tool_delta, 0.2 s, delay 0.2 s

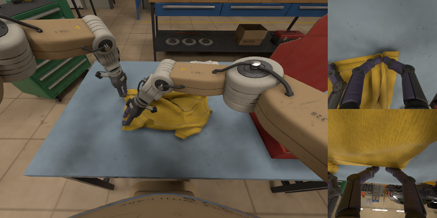R -175 468 308, -61 79 0, 5 4 -100, 14, tips 0 -16 146, 0 15 147. L -195 446 450, 1 98 19, -1 -19 98, 0, tips 0 8 145, 0 -8 145. Base. Head 0 52. Camera 484, 0 79 61, 100 0 0

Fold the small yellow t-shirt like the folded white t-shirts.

R503501503500501500507t500500500i500507503 L502490510506501501500t500492496i500513494
